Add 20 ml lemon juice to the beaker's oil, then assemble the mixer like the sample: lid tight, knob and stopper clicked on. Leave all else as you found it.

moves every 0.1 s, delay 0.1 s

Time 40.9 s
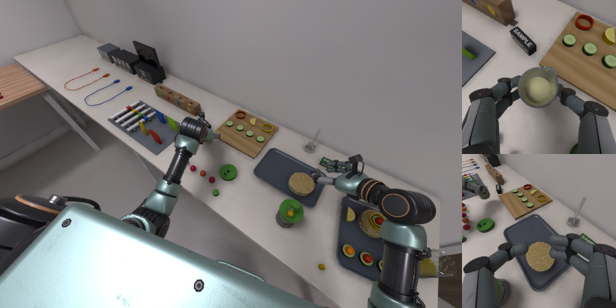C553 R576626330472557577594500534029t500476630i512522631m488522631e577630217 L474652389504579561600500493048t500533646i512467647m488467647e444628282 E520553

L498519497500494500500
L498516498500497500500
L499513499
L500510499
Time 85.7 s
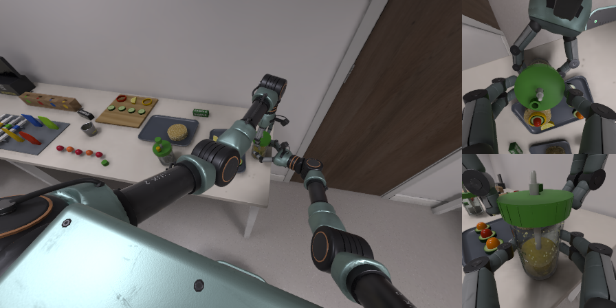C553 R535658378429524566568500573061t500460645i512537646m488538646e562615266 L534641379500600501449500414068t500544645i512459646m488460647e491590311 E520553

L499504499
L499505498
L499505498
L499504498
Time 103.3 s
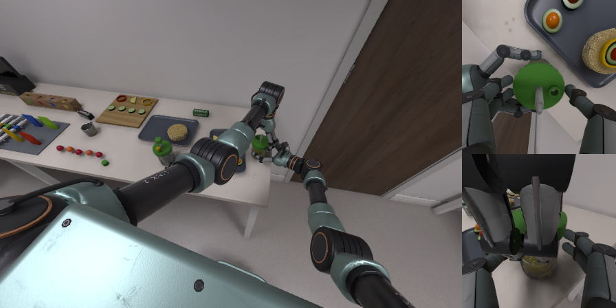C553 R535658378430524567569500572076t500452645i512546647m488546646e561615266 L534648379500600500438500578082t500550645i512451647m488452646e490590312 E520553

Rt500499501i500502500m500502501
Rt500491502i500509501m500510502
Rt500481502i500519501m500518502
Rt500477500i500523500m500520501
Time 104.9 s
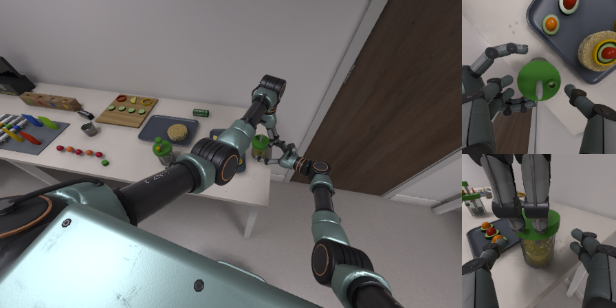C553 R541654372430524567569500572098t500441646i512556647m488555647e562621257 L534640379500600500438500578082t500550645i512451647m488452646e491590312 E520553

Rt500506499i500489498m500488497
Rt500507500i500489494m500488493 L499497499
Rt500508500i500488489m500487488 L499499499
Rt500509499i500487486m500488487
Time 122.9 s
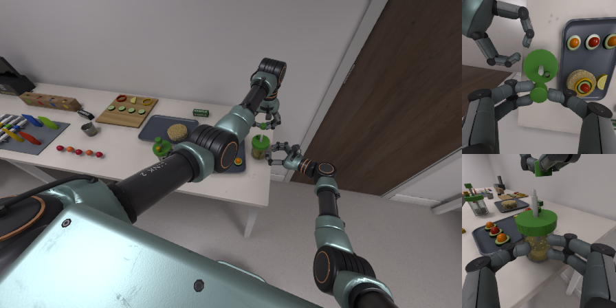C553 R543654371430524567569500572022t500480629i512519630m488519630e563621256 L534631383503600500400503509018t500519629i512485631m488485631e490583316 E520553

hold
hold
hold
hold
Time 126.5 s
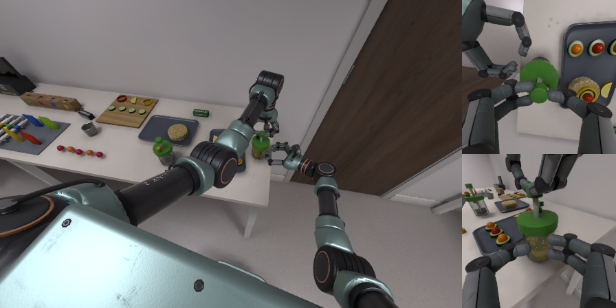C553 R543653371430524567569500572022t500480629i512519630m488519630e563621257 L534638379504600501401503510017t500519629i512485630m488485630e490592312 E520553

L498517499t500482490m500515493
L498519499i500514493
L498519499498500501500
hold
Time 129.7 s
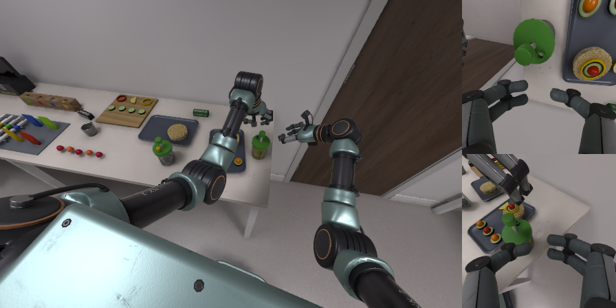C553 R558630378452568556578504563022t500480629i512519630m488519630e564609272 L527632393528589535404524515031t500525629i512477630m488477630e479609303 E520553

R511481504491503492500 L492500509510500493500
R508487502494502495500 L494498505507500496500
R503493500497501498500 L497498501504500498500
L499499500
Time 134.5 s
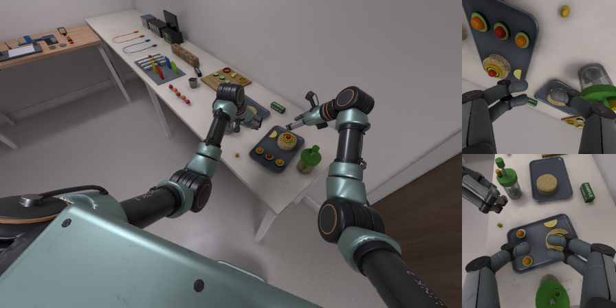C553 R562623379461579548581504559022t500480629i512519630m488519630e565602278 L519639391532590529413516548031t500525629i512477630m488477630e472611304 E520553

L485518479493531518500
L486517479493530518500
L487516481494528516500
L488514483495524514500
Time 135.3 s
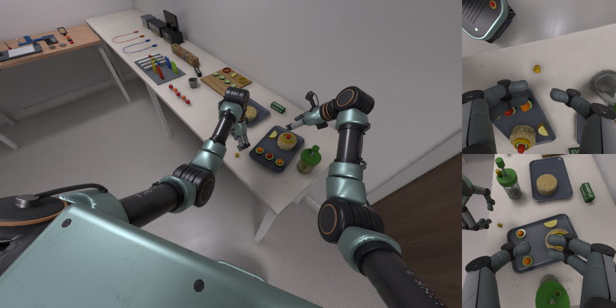C553 R562623379461579548581504559022t500480629i512519630m488519630e565602278 L509651377503600501461501592031t500525629i512477630m488477630e476609305 E520553

L498501496
hold
L499499499500500500500
hold
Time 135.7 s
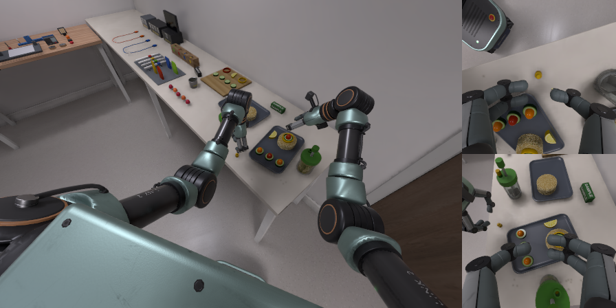C553 R562623379461579548581504559022t500480629i512519630m488519630e565602278 L508652376500600500465500594031t500525629i512477630m488477630e476609305 E520553

hold
hold
hold
L500506499
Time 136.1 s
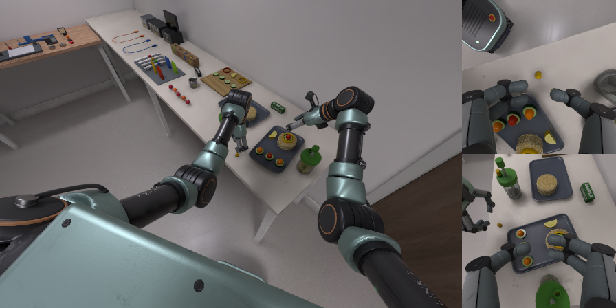C553 R562623379461579548581504559022t500480629i512519630m488519630e565602278 L508652376500600500465500594031t500525629i512477630m488477630e476609305 E520553

L500514499
L499524499
L499528499
L499527499
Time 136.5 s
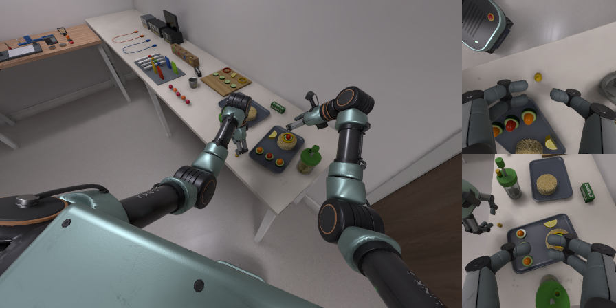C553 R562623379461579548581504559022t500480629i512519630m488519630e565602278 L508658377500600500465500594031t500525629i512477630m488477630e476610304 E520553

L500523499
L500517499
L500513498
hold
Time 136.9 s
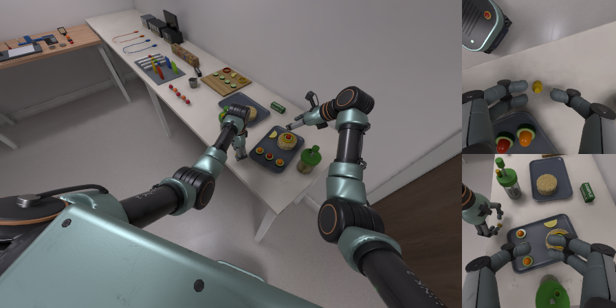C553 R562623379461579548581504559022t500480629i512519630m488519630e565602278 L508668377500600500465500594031t500525629i512477630m488477630e475610304 E520553

L500502499
hold
hold
hold
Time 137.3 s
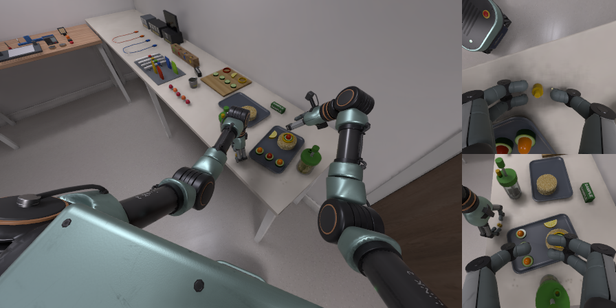C553 R562623379461579548581504559022t500480629i512519630m488519630e565602278 L508670377500600500465500594031t500525629i512477630m488477630e475610304 E520553

hold
hold
hold
hold
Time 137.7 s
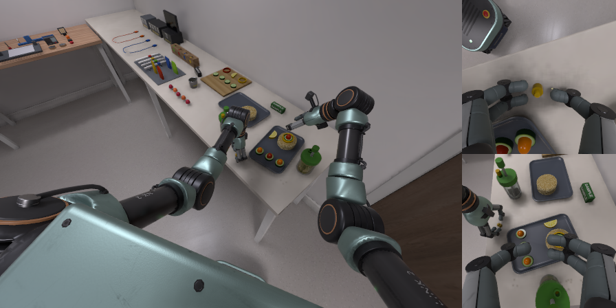C553 R562623379461579548581504559022t500480629i512519630m488519630e565602278 L508670377500600500465500594031t500525629i512477630m488477630e475610304 E520553

hold
hold
hold
hold
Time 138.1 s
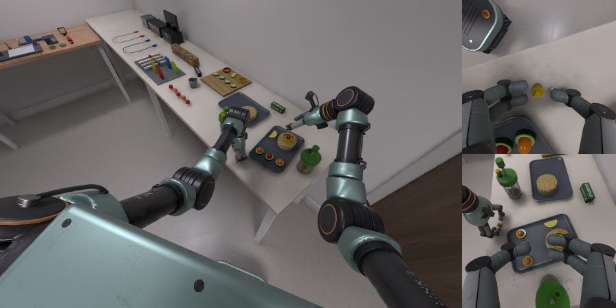C553 R562623379461579548581504559022t500480629i512519630m488519630e565602278 L508670377500600500465500594031t500525629i512477630m488477630e475610304 E520553

Lt500499500i500501500m500501500
Lt500495500i500505500m500505500
hold
Lt500496500i500505500m500505500
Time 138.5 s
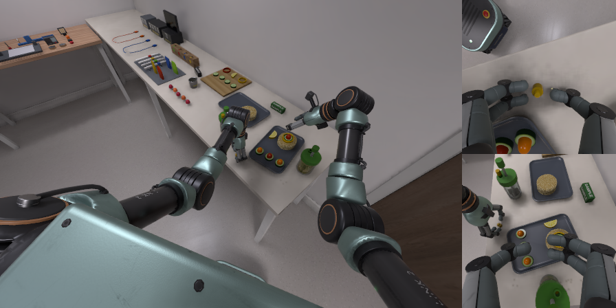C553 R562623379461579548581504559022t500480629i512519630m488519630e565602278 L508670377500600500465500594029t500523629i512478630m488478630e475610304 E520553

Lt500497500i500505500m500505500
Li500505500m500505500
Lt500497500i500505500m500505500
Lt500497500i500505500m500505500
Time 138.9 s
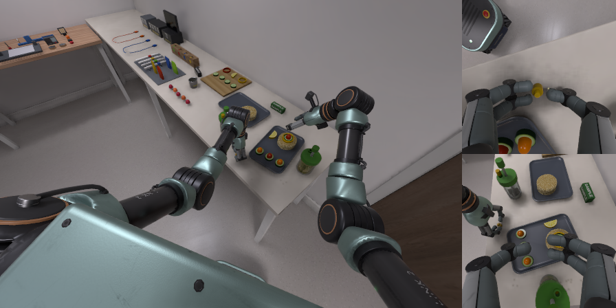C553 R562623379461579548581504559022t500480629i512519630m488519630e565602278 L508670377500600500465500594018t500519630i512484630m488484630e475610304 E520553

Lt500496500i500505500m500505500
Lt500496500i500505500m500505500
Lt500496500i500505500m500505500
Lt500500499i500501500m500501500
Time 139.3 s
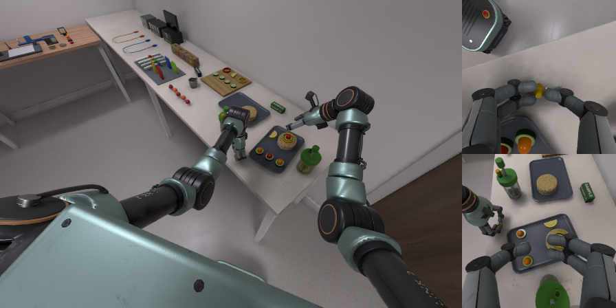C553 R562623379461579548581504559022t500480629i512519630m488519630e565602278 L508670377500600500465500594009t500515630i512490631m488490631e475610304 E520553

Lt500498498i500501498m500501498
Lt500496497i500503498m500503498
Lt500495497i500504497m500504497
Li500504498m500504498
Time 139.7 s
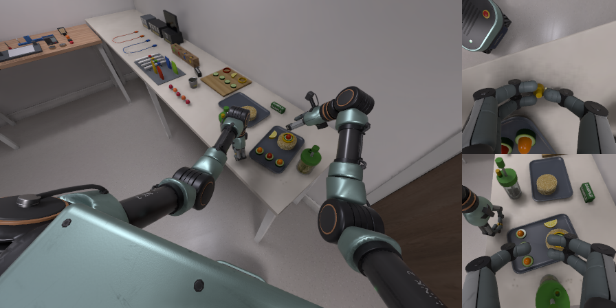C553 R562623379461579548581504559022t500480629i512519630m488519630e565602278 L508670377500600500465500594008t500515629i512490630m488490630e475610304 E520553

Lt500495498i500505498m500505498
hold
hold
hold
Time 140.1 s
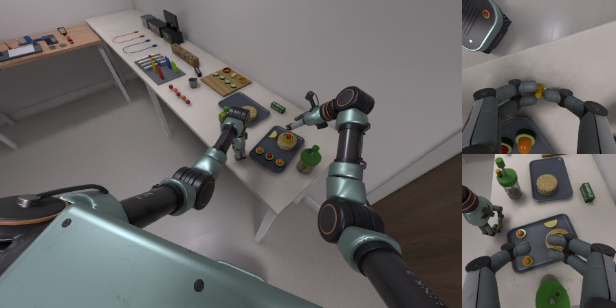C553 R562623379461579548581504559022t500480629i512519630m488519630e565602278 L508670377500600500465500594008t500514629i512490631m488490631e475610304 E520553

hold
R503499494500499503500 L500489498500501499500
R506499488501498507500 L501478498500501498500
R509498479501497512500 L504472496499501493500
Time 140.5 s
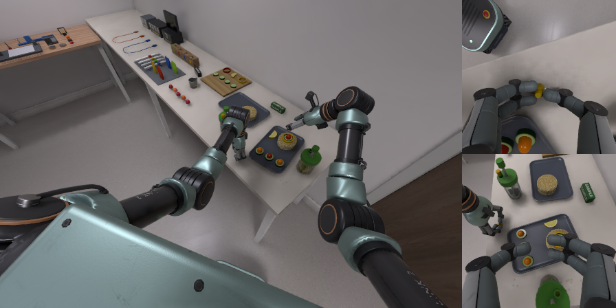C553 R562623379460578548580505559022t500480629i512519630m488519630e566603278 L508669376500600500465501594008t500514629i512490631m488490631e475610304 E520553

R509494473501496517500 L508472493497501487500
R507488465501493523500 L511473490494501480500
R501482461501492527500 L515473488493502475500
R492478460502490528500 L518471485492502469500
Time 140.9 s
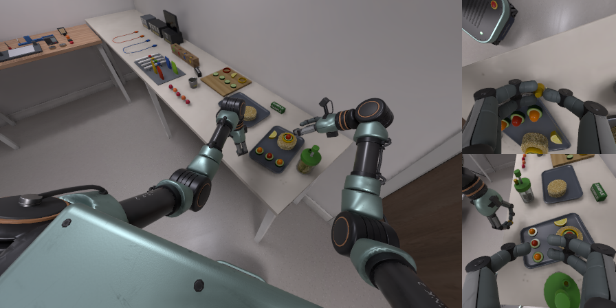C553 R565621369441566546574521564022t500480629i512519630m488519630e574608271 L512658374517598496467510594008t500514629i512490631m488490631e471612304 E520553

R483478463502490526500 L521468483491502465500
R478484468502491523500 L522466482490503462500
R477491474502492520500 L523465482489503461500
R481497483502494514500 L523467482489503461500
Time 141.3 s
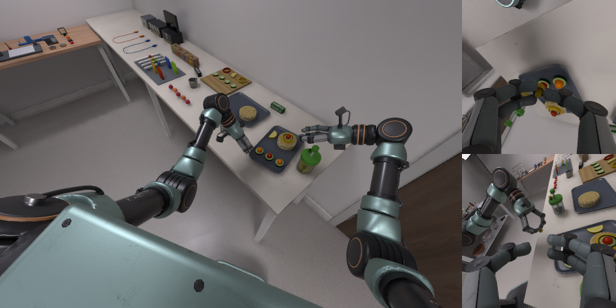C553 R558612353415537537551544574022t500480629i512519630m488519630e580616259 L522643367563575482484536592008t500514629i512490631m488490631e459616304 E520553

R486500489501496509500 L525467482489503461500
R493500494501498504500 L525468482490503462500
L525467482490502462500
L524470482490502464500
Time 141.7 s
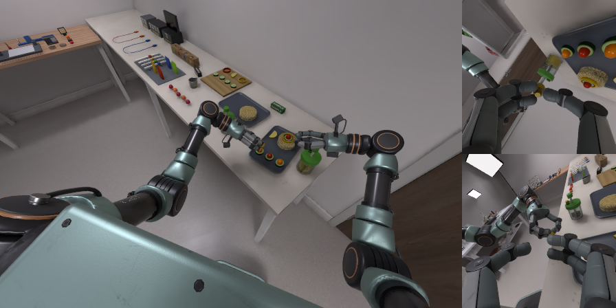C553 R553612349410526534542548577022t500480629i512519630m488519630e579618257 L532631360589536471508550586008t500514629i512490631m488490631e455618302 E520553

L521473485492502469500
L518478487494501474500t500496499i500505497m500506497
L515481489494501478500
L510487492496501485500
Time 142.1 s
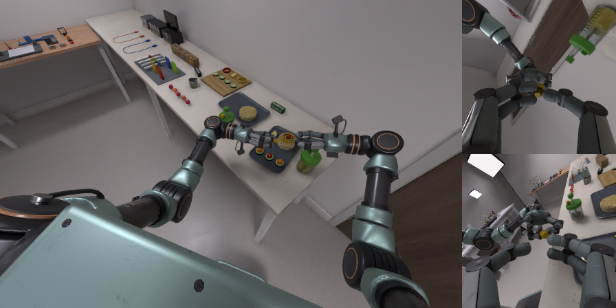C553 R553612349409526533542548577022t500480629i512519630m488519630e579618257 L542618354594486468535550579007t500514629i512490631m488490631e461620298 E520553

L506491494498501491500
L503495496499500495500t500496498i500504497m500504496
Lt500497499m500504497
L499499499500500500500
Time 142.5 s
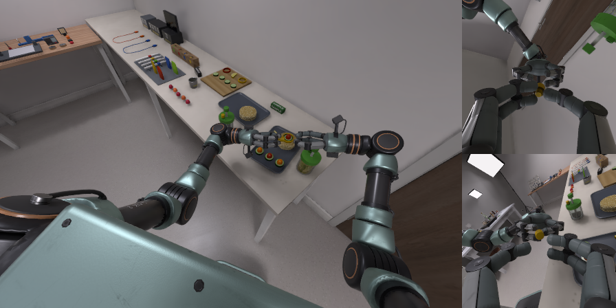C553 R553612349409526533542548577022t500480629i512519630m488519630e579618257 L544615352591474467541548577008t500515630i512490631m488491631e463620297 E520553

Li500503498
hold
R495500500
R488502503 L500499499500501501500
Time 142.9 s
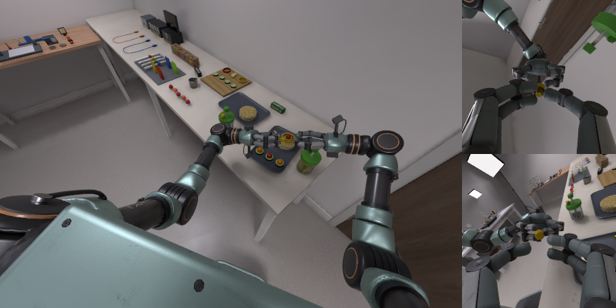C553 R553612349409526533542548577022t500480629i512519630m488519630e578618257 L544615352591474467542548577008t500515630i512490630m488491631e463620297 E520553

R482504505
R480505506499500500500
R482504505
R487502503
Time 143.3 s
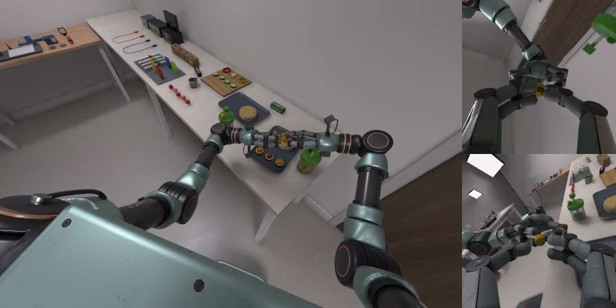C553 R546614351409526533542549577022t500480629i512519630m488519630e573618259 L544615352591475467542548577008t500515630i512490630m488491631e463619297 E520553

R492501501
R494501500
R496501500
R498500500 Lt500496498
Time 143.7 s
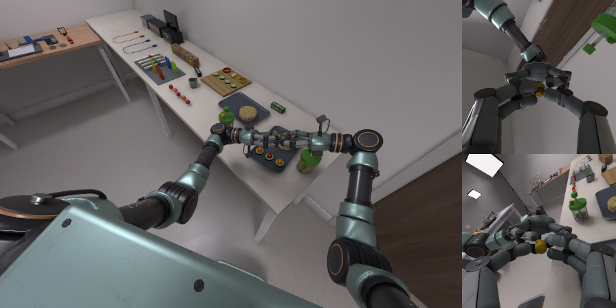C553 R543615352409526533542549577022t500480629i512519630m488519630e571618260 L544615352591475467542548577008t500515630i512490630m488491631e463619298 E520553

Rm500500501
Ri500500501
Li500504498
Rt500505501i500496501m500496501 Lt500496498
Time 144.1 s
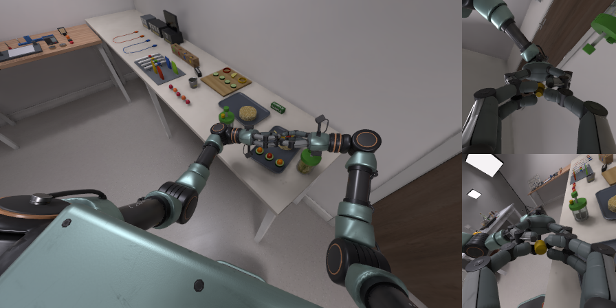C553 R543615352409526533542549576021t500480629i512519630m488519630e570618260 L544615352591475467542548577008t500515630i512490630m488490631e463619298 E520553

Ri500495500m500495500
R499499499t500504500i500495500m500495500
Rt500503500i500495500m500495500
Rt500503500i500495500m500495500
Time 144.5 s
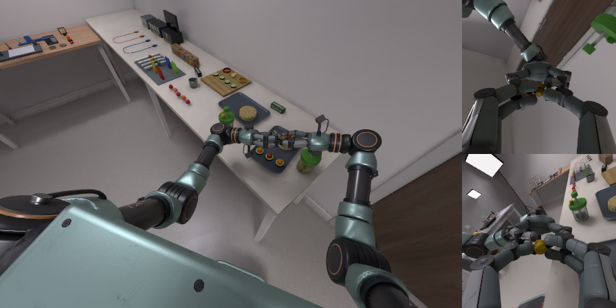C553 R543615352409526533542549577013t500485630i512515631m488515631e570618260 L544615352591475467542548577008t500515630i512490631m488490631e463619298 E520553

Ri500495500m500495500
Rt500498500i500495500m500500499 Lt500495497
Rt500500499i500499499m500499499
Rt500503497i500498498m500498498 Lm500505497
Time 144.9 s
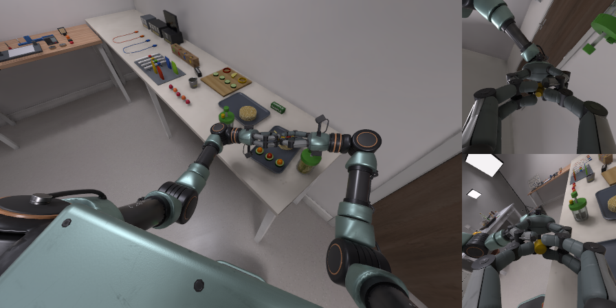C553 R543615352409526533542549577009t500486630i512511631m488512631e570618260 L544615352591475467542548577008t500515630i512490631m488490631e463619298 E520553

Rt500505497i500497497m500496498
Rt500503499i500498499m500497499
hold
hold
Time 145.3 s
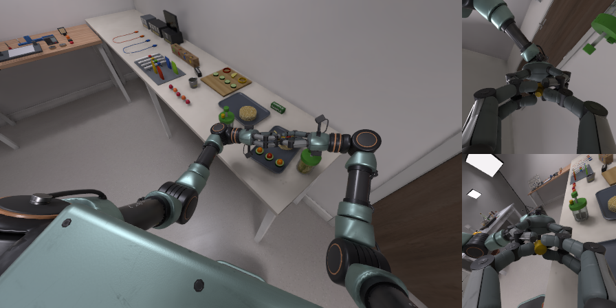C553 R543615353409526533542549577008t500486629i512511630m488512630e570618260 L544615352591475467542548577008t500515630i512490631m488490631e463619298 E520553

Rt500503499i500497499m500497499 Lt500496499i500504498m500504498
Rm500496499 Lt500499499i500502499m500502499
Lt500501500i500499500m500499500
Lt500502500i500498500m500498500
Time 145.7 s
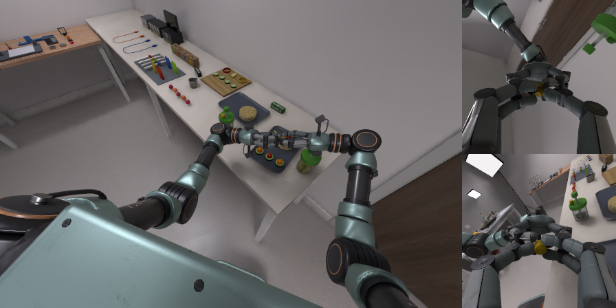C553 R543615352409526533542549577008t500487629i512511631m488512630e570618260 L544615352591475467542548577008t500515630i512490631m488490631e463619298 E520553

Rt500504498i500496498 Lt500504500i500496500m500496500
Rm500496498 Lt500505500i500495500m500495500
Lt500507500i500492500m500492500
Lt500507501i500494500
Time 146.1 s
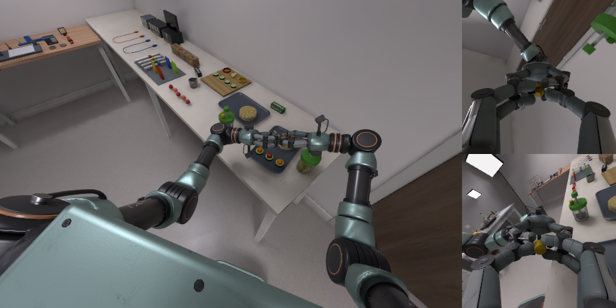C553 R543615352409526533542549577007t500487629i512511631m488511631e570618260 L544615352591475467542548577016t500519629i512486631m488486631e463619298 E520553

Lt500504500m500494500
Lt500499500
Rm500495498 Lt500497500
Ri500496498
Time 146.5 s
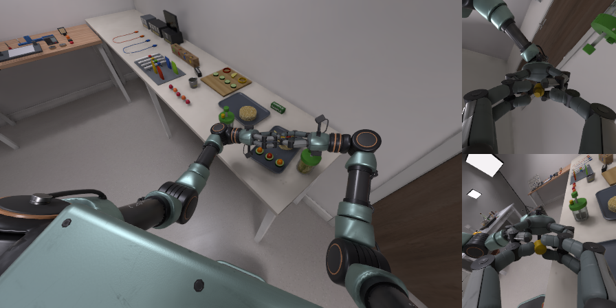C553 R543615352409526533542549577007t500487629i512511631m488511631e570618260 L544615352591475467542548577025t500523629i512481631m488481630e463619298 E520553

hold
Lm500499501
hold
Lt500499500
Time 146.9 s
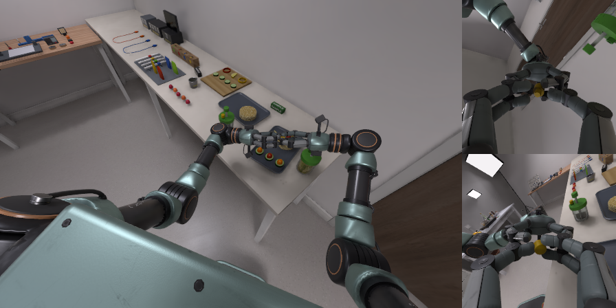C553 R543615352409526533542549577007t500487629i512511630m488511631e570618260 L544615352591475467542548577023t500521630i512481631m488480630e463619298 E520553

R500499499 L499499499m500500501
R507497497500500499500 L494501501
R516496495499500498500 L487503503
R521498497496501493500 L483503504m500501500
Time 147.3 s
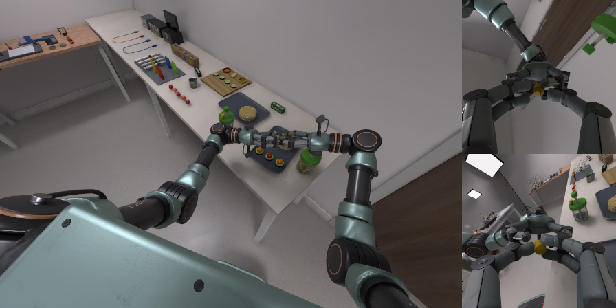C553 R544615352409526533542549577007t500487629i512511630m488511631e571618260 L543615353591475467542548577023t500520630i512481631m488480631e463619298 E520553

R521501502493503487500 L484503504m500501499
R524503508490504480500 L489502503
R526505511487505476500
R530505514484505472500
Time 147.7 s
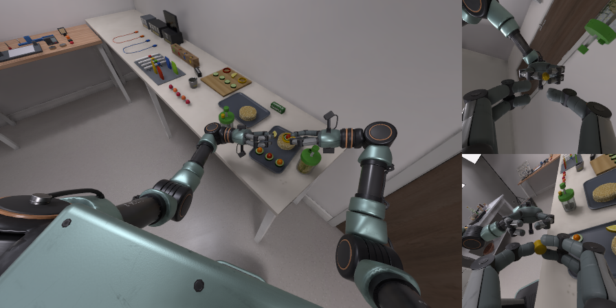C553 R553616353416544533553547571007t500487629i512511630m488511631e576615263 L537617355591475467542548577022t500520630i512481631m488480631e459619299 E520553

R532506515482505469500
R533507516482505466500
R532509515483504465500
R529512514484504467500
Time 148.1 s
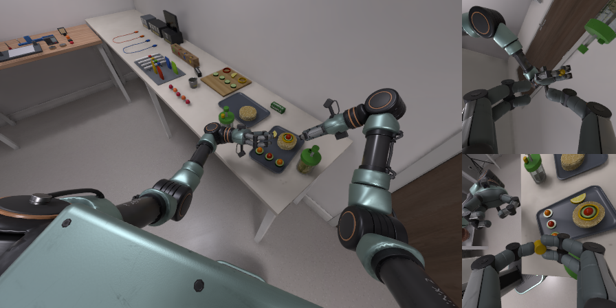C553 R569620360450584521577533554007t500487629i512511630m488511631e574599279 L537617355591475467542548577022t500520630i512481631m488481630e459619299 E520553

R526514512486503469500
R522518510489503474500
R518518508491502478500
R512516505494501484500
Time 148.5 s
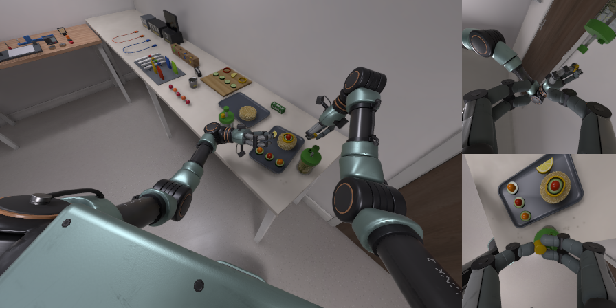C553 R579626364483598506587512547007t500487629i512511630m488511631e570589286 L538617355591475467542548577022t500520630i512481631m488481630e459619299 E520553

R508511503496500490500
R504506501498500494500
hold
hold
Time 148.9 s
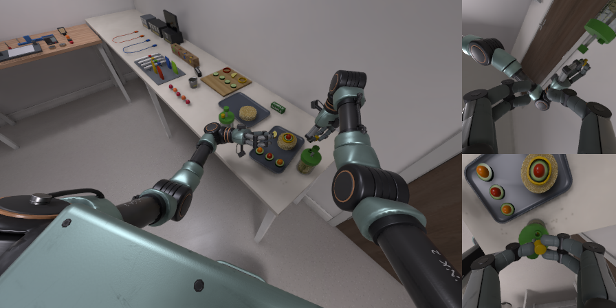C553 R583631366500600499589500546007t500487629i512511630m488511631e568583289 L537617355591475467542548577022t500520630i512481631m488481630e459619299 E520553

hold
hold
hold
hold
